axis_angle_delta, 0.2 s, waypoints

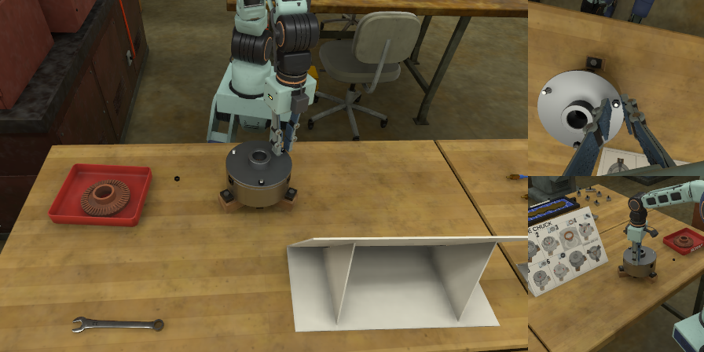R 421 149 1003, 0 0 -100, -64 77 0, 20. Base. Camera 1079 175 1583, -68 -7 -73, -16 99 6

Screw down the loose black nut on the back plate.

position: 0.0 0.0 0.0; rotation: 0.00 0.00 1.00 21.5
